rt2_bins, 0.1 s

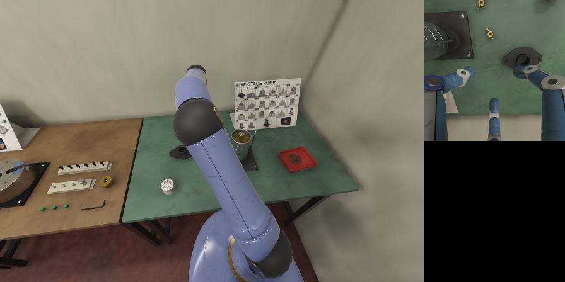R 571 110 1087, -1 -1 -100, 54 84 -1, 66, tips 0 -41 147, 36 20 146, -36 21 146. Base. Head -9 49. Camera 17 140 1617, 65 -10 -75, -15 -99 0

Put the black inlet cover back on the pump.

0 132 140 115 128 128 130 136 128 128 128 128 128 128 128 128 128 128 128 128 128 128
